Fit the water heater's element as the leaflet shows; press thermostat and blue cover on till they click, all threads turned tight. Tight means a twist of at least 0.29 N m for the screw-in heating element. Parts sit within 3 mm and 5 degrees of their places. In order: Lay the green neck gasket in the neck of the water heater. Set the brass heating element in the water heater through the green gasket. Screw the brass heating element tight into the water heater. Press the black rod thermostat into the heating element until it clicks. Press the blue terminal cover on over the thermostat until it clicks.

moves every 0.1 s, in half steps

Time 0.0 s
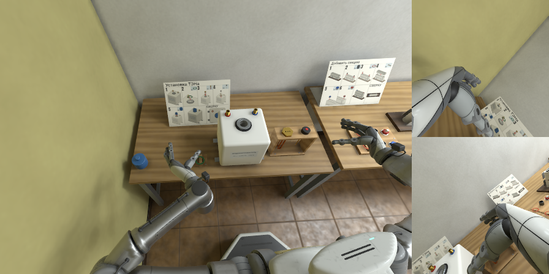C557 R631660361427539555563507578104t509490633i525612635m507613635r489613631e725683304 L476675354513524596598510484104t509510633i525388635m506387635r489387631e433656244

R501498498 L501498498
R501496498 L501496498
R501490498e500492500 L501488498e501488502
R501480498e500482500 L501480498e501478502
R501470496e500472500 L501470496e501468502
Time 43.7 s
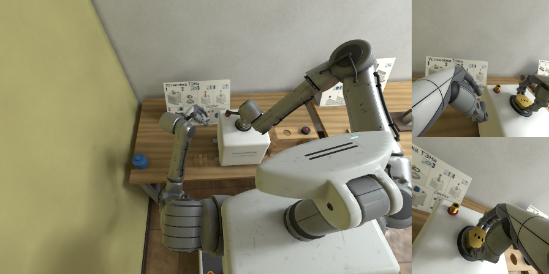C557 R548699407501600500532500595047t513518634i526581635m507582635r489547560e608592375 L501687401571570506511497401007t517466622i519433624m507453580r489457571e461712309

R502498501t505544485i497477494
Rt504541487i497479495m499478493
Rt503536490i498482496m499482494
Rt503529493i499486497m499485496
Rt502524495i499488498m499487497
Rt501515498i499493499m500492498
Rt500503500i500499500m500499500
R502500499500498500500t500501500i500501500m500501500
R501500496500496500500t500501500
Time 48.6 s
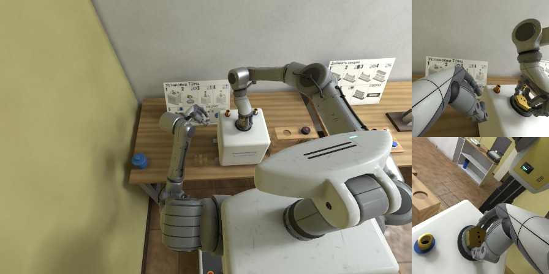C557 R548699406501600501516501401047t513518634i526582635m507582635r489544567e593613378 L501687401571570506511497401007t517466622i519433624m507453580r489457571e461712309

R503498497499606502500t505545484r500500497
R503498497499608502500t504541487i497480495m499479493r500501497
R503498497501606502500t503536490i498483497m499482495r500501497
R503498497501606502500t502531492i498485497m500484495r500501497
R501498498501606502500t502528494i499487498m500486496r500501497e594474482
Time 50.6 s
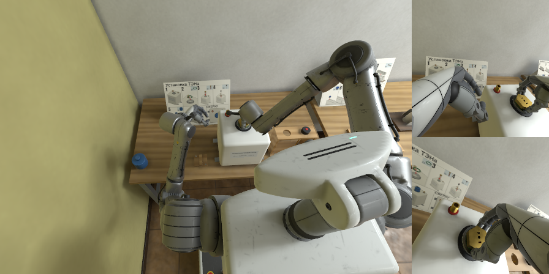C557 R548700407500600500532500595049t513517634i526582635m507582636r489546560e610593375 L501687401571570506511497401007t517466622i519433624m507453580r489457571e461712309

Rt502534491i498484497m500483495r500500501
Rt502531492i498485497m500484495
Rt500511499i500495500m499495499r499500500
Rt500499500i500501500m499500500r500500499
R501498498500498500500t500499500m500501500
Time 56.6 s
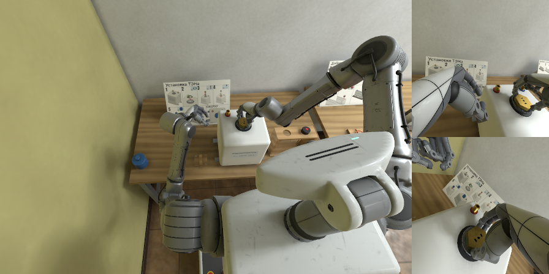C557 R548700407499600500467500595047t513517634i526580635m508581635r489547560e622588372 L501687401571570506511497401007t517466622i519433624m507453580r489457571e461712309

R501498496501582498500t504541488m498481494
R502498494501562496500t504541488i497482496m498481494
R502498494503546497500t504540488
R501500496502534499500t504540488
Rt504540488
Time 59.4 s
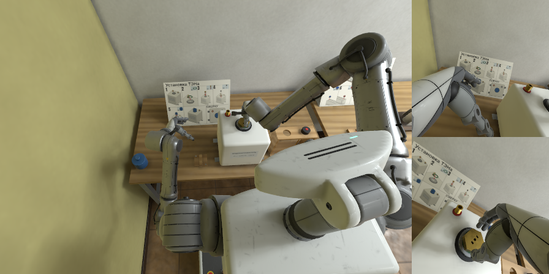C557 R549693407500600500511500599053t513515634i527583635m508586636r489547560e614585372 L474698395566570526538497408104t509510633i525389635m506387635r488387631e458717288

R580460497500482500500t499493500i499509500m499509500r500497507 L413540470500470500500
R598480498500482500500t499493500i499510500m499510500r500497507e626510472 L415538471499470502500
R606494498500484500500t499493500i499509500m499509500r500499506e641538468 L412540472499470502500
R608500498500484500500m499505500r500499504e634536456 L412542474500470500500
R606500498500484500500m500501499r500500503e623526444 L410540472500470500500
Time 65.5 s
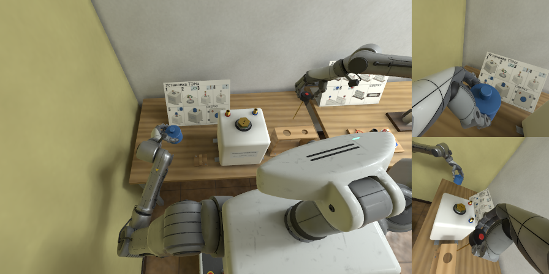C557 R605654406501600500410501543035t514523634i526574635m507575635r488547560e678577327 L457705394559571539558497418072t512492634i525404635m506404635r489410631e430704271

R401500500499478502500t503537487i497481494m499481492e450488561 L588454518500532500500t501474497i498514500
R401500500499480502500t503537487e448490561 L591456516500532500500t501476498m500510499
R403502499501480502500t503537487m499481493e444494560 L591456516502532499500t501470496i498518500m500512499r501504500
R403502499501480502500t504539486i497480494m499480492 L591456516502532499500t503456491i498525498m500516498r501505500
R401500498500480500500t504540485i497479493 L593456517501530498500t504451488i498528497m500517497r501504500
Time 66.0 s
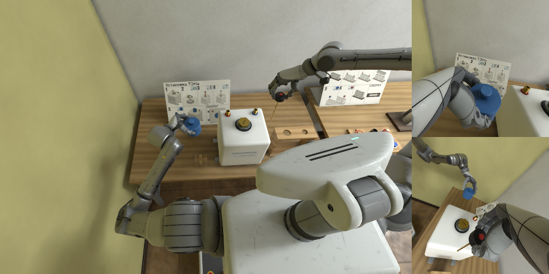C557 R578655407501600500403501525035t514524634i526574635m507575635r488547560e663574343 L482694399568571521531498405072t512492634i525404636m506404635r489411631e426700288

R403500499500480500500t504540485e436504559 L591458516500530500500t504450488i498529497m500518498r500506500
R403502499501480502500t504539485e433506556 L581462516500528500500t504450488
R405502497501480502500t504539486e432510552 L565468511501522498500t504450488
R416500498501482502500t504539486e438514545 L545476508501514498500t504453489i497527497m500517497r501503499
R430500498501486502500t504539486 L526484503500510500500t503457491i497524498m500515498
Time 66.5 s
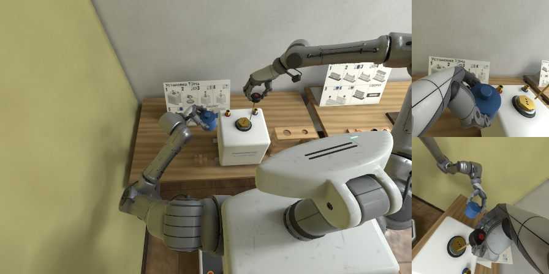C557 R555656407500600500400501508035t514524634i526574635m507575635r488547560e645575357 L499687402570571507513497401072t512492634i525404636m506404636r488411632e427695305

R454500496502492501500t504539486 L513490499t502462493i498521499m500514498r501502500
R474498495500496500500t503538486i497480494 Lt502465494i498519499m500512498r500503500
R492496498499498502500t503538487 Lt502468495i498518499
R501498498t503538487 Lt502468495
Rt503538487 Lt502466495i498519499
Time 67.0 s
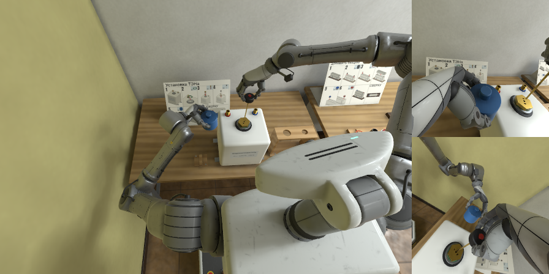C557 R547656407500600500400500503035t514523634i526574635m507575635r488547560e640577361 L501686402571571506511497401072t512493634i525404635m506404635r488411631e427695307

Rt503537487 Lt502462494i498521499m500513499
Rt503537487i497481494m500481493 Lt502460492i498523498m500514498r501504500
Rt503537487 Lt503459492
R503498497t503537487 L502498499t503459492
Rt503537487 Lt503459492
R503500497t503537487 Lt502459492
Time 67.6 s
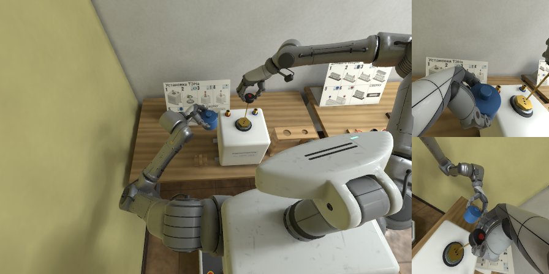C557 R547656407500600500400500503035t514523634i527574635m508575635r488547560e640577361 L501686402571571506511497401072t512492634i525404635m506404635r489411632e428695307

Rt503536488 Lt502460492
Rt503536488 Lt502460492
Rt503536488 Lt502460492
R503500497502498501500t503536488 Lt502460493
R504508495504494501500t503536488 Lt502461493i498522498m501514498
R504512493504494501500t503536488 Lt502461493
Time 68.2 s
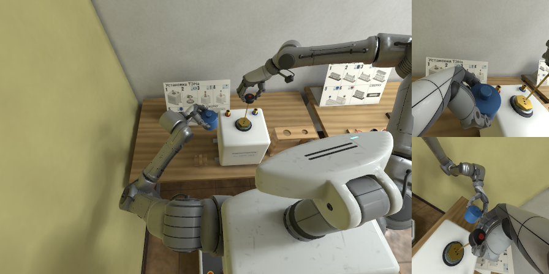C557 R548657407500600501400500501035t514523634i527574635m508575635r488547560e641578361 L501686402571571506511497401072t512492634i525404635m506404635r489411632e428695307

R504512495502496501500t503536488 Lt502462494i498521499
R503510497t504536488 Lt502463494m500513499r500503500
R501512498t504536488 Lt502464494i497520499
R501512498t504536488 Lt502464494
Rt504536488 Lt502463494i497521499r500504499
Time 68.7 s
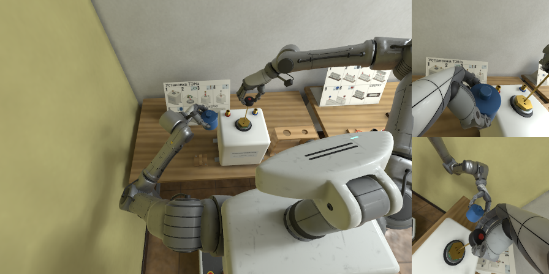C557 R548661407499600502400499500035t514523634i527574635m508575635r488547560e641580362 L501686402571571506511497401072t512492634i525404635m507404636r488410632e428695307

Rt504536488 Lt502462493m500514498
Rt504536488 Lt502461493i498522498
Rt504536488 Lt502461493r501503500
R501520496t504536488e494510509 Lt502461493
R501558496t504536488e489526518 Lt502461493
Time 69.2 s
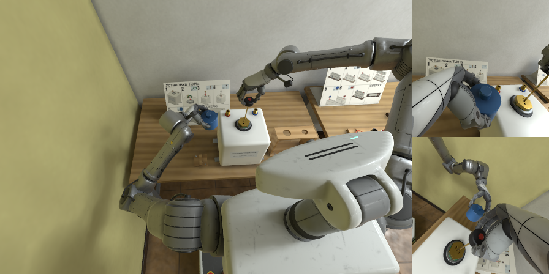C557 R548663406499600502400499500035t514523634i527574635m508575635r488547560e641580362 L501686402571571506511497401072t512492634i525404635m506404635r489411631e428695307

R502586499t504536488e485540525 Lt502462494i498521499r500504500
R502592501t504536488e482544526 L502498499t502463494
R502592499t504536488e482546526 Lt502463494m501513498
R503592497t504536488e483548524 Lt502463494r501503500
R501574496t504536488e484542521 Lt502462494
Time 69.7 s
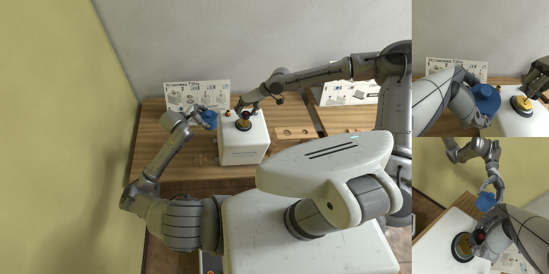C557 R548688407500600501400500500035t514523634i527574635m508575635r488547560e636591369 L501686402571571506511497401072t512492634i525404635m507404635r488411631e428695307

R501542496t504536488e491528512 Lt502462494
R503518497t504536488i496481494e494516507 Lt502462494r500504499
R503512497t504536488e496512505 Lt502462493
R501512498t504536488e496514505 Lt502461493i497522498m500514498
R502514499t505537487e496516505 Lt502461493
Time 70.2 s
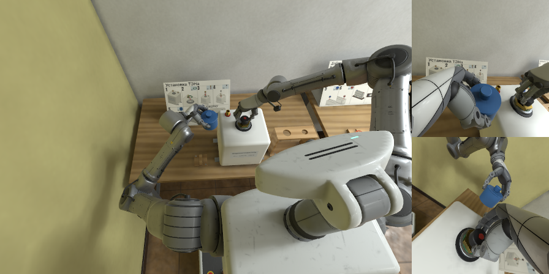C557 R548695406499600502400499500035t514523634i526574635m508575635r488547560e635595371 L501686402571571506511497401072t512493634i525404635m507404635r489411631e428695307

R503520497t505538487i497480494e496516505 Lt502460493
R502526499t505539486m498480492e496520507 Lt502460493r501503500
R502526499t505541485i497479493m498479492e496522507 Lt502461493i498522499
R504526499t505542484i497478493m499479492e498520506 Lt502461493
R504520499t505544482i497477492m500478491e499514504 Lt502461493
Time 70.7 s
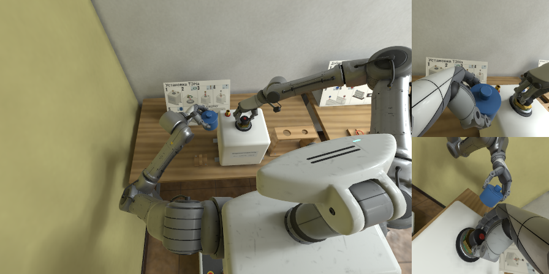C557 R548696406499600503400499499035t514523634i525574635m506575635r488547560e634595371 L501686401571571506511497401072t512493634i525404635m507404635r489411631e428695307

R504510499t505545482e501510502 Lt502461493r500504500
R504502499t505545482e504508501 Lt502459492i497523498
R504494499t505545482e504502499 Lt502459492
R505490497t505544482e502498499 Lt502459492
Rt505543483 Lt502459492
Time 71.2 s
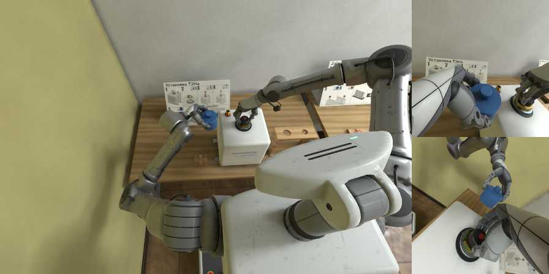C557 R548695406500600501400500500035t514524634i526574635m508575635r488547560e634594371 L501686402571571506511497401072t512492634i525404635m507404635r488411631e428695307

Rt505541484i497478493m498478491 Lt502459492r501503500
Rt504540485i497479493m498479491 Lt502460492
R502492499t504539486m499480492 Lt502460492
Rt502521495i499489497m500489496 Lt502460493r500504500
R502494499t500501500i501500500m501500500 Lt502461493i498522499
R502496499t500499500i500501500 Lt502461493
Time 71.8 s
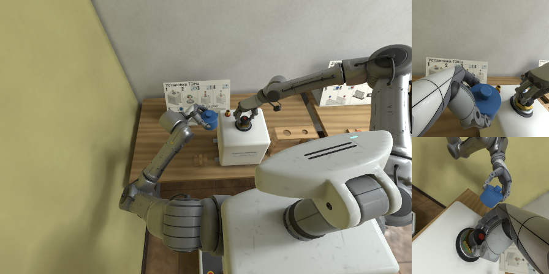C557 R548695406499600501400499499037t514523634i526575636m506576635r488547560e635594371 L501686402571571506511497401072t512492634i525404635m507404635r488411631e428695307

R502498499m501500500 Lt502462494r501503500
R502498499t500500499i499500500m500500499 Lt502462494i498521499
R502496499t500499500i499500500m500501500 Lt502462493
R503480497t499496500i499504500m500504500 Lt502461493i498522498r500504499
R503454497t499494500i500508499m500508499r500498505 Lt502460493
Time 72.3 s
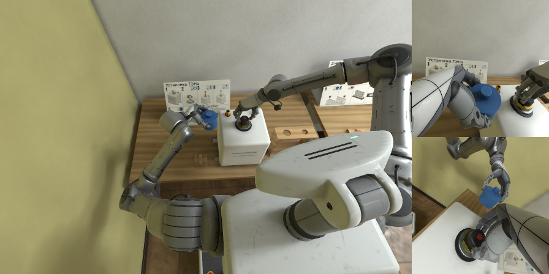C557 R548692407500600502400500500044t513519634i525579636m507580636r488547560e635594370 L501686402571571506511497401072t512493634i525404636m507404635r489411631e428695307

R514440493502504507500t499493500i500512499m500511499r500499505 L501486496t502460492i497523498
R539444488504512516500t499492500i500511500m500511500r501499506e555472467 L501468496502498501500t502460493r501503500
R560460485505520520500t499492500i500509500m500509500r501499506e570472457 L517458498502494501500t502461493i497522499
R569482483506522524500m500504500e574488456 L539456500500492500500t502461493
R571498484507524527500r500498504e572498455 L562468502500492500500t502461493
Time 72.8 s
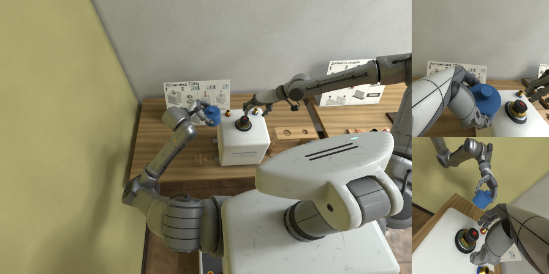C557 R560682404483598508403482514069t512509634i526593635m507594635r489544570e650585360 L506678402570570509515498401072t512492634i525404636m507404635r489411631e430694312

R571504484508524525500 L571484505500492500500t502461493r500504500
R569502483508524525500 L575492506500494500500t502459492i498523498
R567502481508522525500 L576498504500494500500t502459492
R568502479508522525500 L576502504500494500500t502458492i498524498
R567502481507524527500 L576502504502494501500t502459492
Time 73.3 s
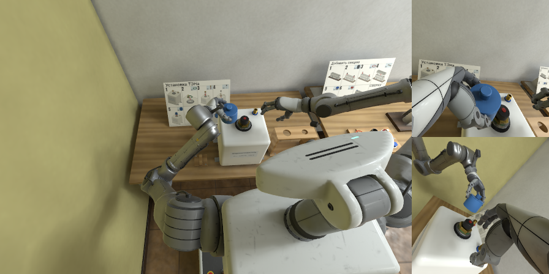C557 R577682401465591520414460531069t512508634i526594635m507593635r489543571e670588345 L525677404570570513521497402072t512492634i525404636m507404635r489411631e445698324

R565504482507524527500 L576502504502494501500t502459492i498523498r501503500
R565504482508524525500 L574504503500494500500t502460492
R561502481508522523500 L569502504500494500500t502460492i497522498
R552502485507518521500 L559502504500494500500t502461493r500504500
R537502487505514518500 L543500501t502461493
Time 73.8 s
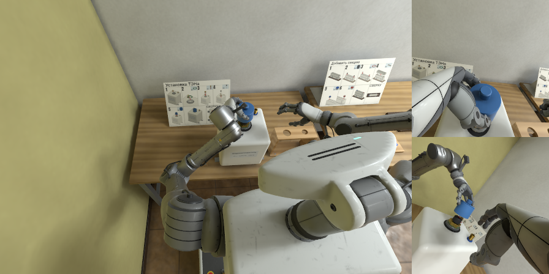C557 R594682397451580535433440544069t512508634i526594635m507593635r489543571e687600328 L544678406569571517527498404072t512492634i525404635m507404635r489411632e463700331

R519500491503508511500 L523500500t502462493e518498509
R507500496501504504500 L509500498502498499500t502462494i498521499m500513499r500502500e507498504
Lt502463494
L499498498500500500500t502463494
Lt502462493m500514498r501504499
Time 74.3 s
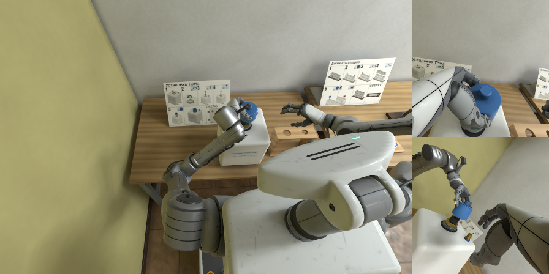C557 R597683397449577539439436546069t512508634i526594635m507593635r489543571e689602325 L548678406568571519528498404072t512492634i525404636m507404636r488411632e466700332

Lt502460493i498523498
Lt502460492
R497498497 Lt502460492
R495498496 L495500496t502460492r500503500
R494498498 Lt502461493i498522498
L497498497t502462493
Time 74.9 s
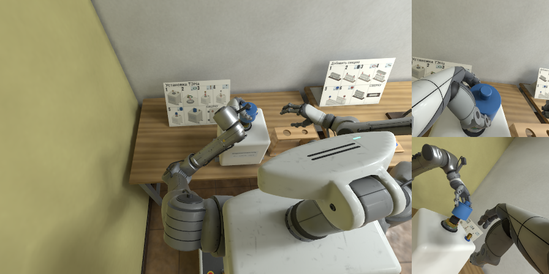C557 R597683397449577539439436546069t512508634i526594635m507593635r489543571e689602325 L548678406568571519528498404072t512492634i525404635m506404635r488411631e465700332

R497498497 Lt502462494i498521499
Lt502463494
L496500499t501464494m501513499
L492518498494500507500t501463494
L488540499490500514500t502462494
L490552499493500511500t502462493i497522498m500514498
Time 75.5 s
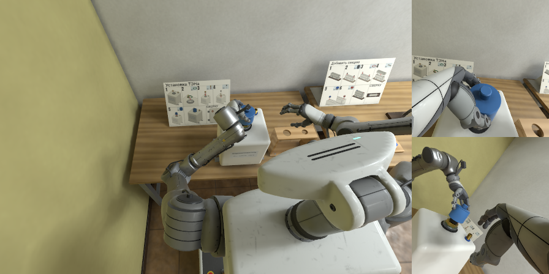C557 R596683397449577539439436546069t512508634i526594635m507593635r489543571e689602325 L546685406564575515528496404072t512492634i525404636m507404636r488411631e465700332

L494554498t502462493r501504500
L497540497t502461493
L499524496t502461493
L499516496t502462493
L499514498t502462494
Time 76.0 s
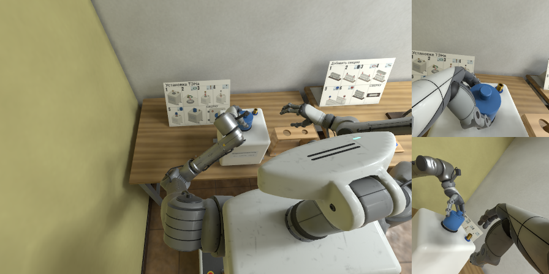C557 R596683397449577539439436546069t512508634i526594635m507593635r489543571e689602325 L546694406563576515528495404072t512492634i525404635m507404635r489411631e464704327

L498514499t502463494i498521499
L499514498t501463494e493502494
L497518497t502463494m500513499r500502500
L498524499t501463494
L498526499t503462494i498520499r500504500
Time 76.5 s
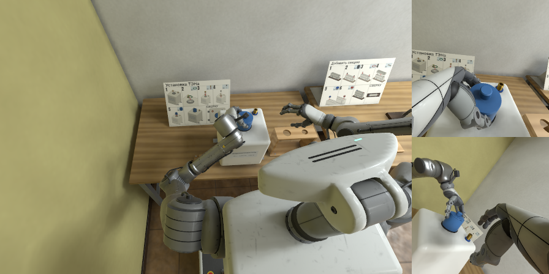C557 R596683396449577539439436546069t512508634i526594635m507593635r489543571e689602326 L546695406564575516528497404072t512492634i526404635m507404635r489410631e463704326

L498528499t503461493i498521499r500505500
L498528499t503460493
L498526499t503460493
L500516500t503460493
L500506500t503459493r500504500
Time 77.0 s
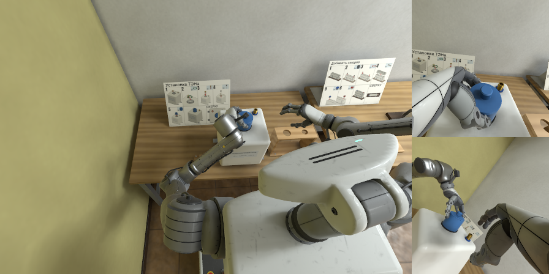C557 R596683396449577539439436546069t512508634i526594635m507593635r489543571e688602326 L546695406564576516528496404072t512492634i527404635m508404635r489411631e463704326

L498498499t503459493
L499492498t503459492m499514498
L499490498t503460493
Lt503460493
Lt503460493
Lt503460493i498520499m499513499r500503499
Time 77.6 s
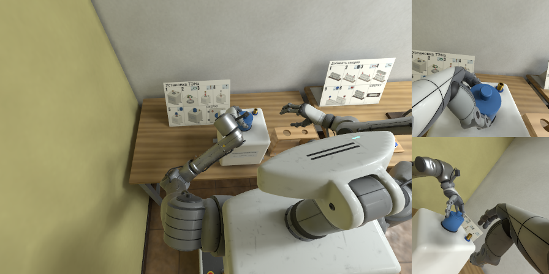C557 R596683397449577539439436546069t512508634i526594635m507593635r489543571e689602325 L546695406563576515528496404073t511493634i526404635m507404635r488411631e463704326

Lt502470496i498515499m500510499
L499494498t500490500i499505500m500503500r500501500
L499496498t500501500i501500500m501500500r500500501
L499498498i500499500m500499500r500499501
Li500499500r500499500
Lt500499500i500499500m500499500r500498500
L497498497t500502500i500497500m500497500r501496500
L495494496t499506500i500493500m500493500r501490499
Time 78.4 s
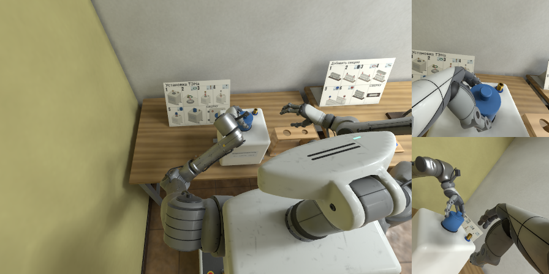C557 R596683397449577539439436546069t512508634i526594635m507593635r489543571e689602325 L546694406563576515528495404079t511496634i526401635m507401635r489407632e464704326

L492488498t499509500i499491500m500490500r500488499
L485472496t499509500i499490500m500490500r500487500
L475456491t499506500i499495500m500492500r500490500
L461442490i500497500m500497500e473476522
L451434489i500501500e465470524
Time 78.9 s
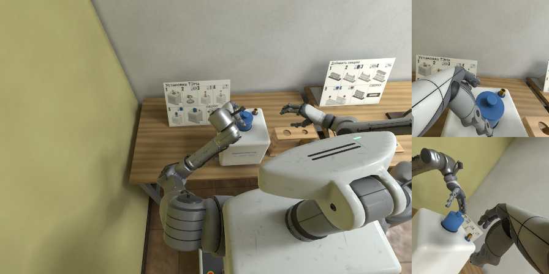C557 R596683397449577539439436546069t512508634i526594635m507593635r489543571e689602325 L539683405563576515528495404102t509507634i525389635m507389636r489391631e460701329

L443432489m500502500e463468521
L441434488i500502500e462470517
L445442489e465472513
L455452492e472476513
L469468494e481484509
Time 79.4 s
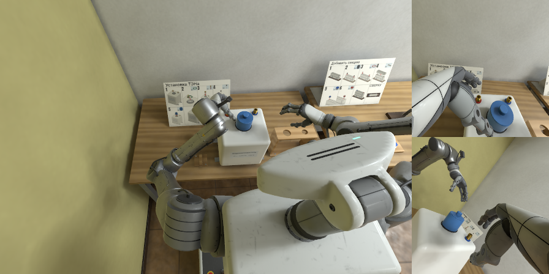C557 R596683397449577539439436546069t512508634i526594635m507593635r489543571e689602325 L526668403564576515528496404100t509507634i525391635m507391636r489390631e451693333

L481482495e488490505
hold
L497496497
hold
hold
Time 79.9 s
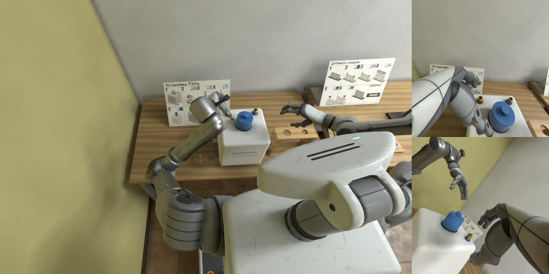C557 R596683397449577539439436546069t512508634i526594635m507593635r489543571e689602325 L524667402563576515528495404100t509507634i525391635m507391636r489390631e449692334

hold
hold
hold
hold
hold
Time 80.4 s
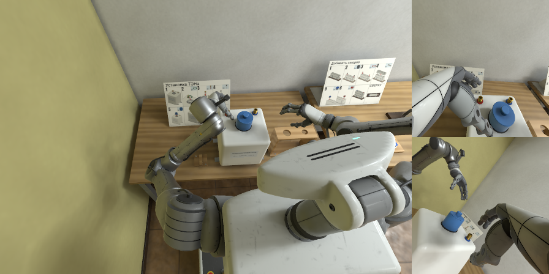C557 R596683397449577539439436546069t512508634i526594635m507593635r489543571e689602325 L524667402563576515528495404100t509507634i525391635m507391636r489390631e449692334

done
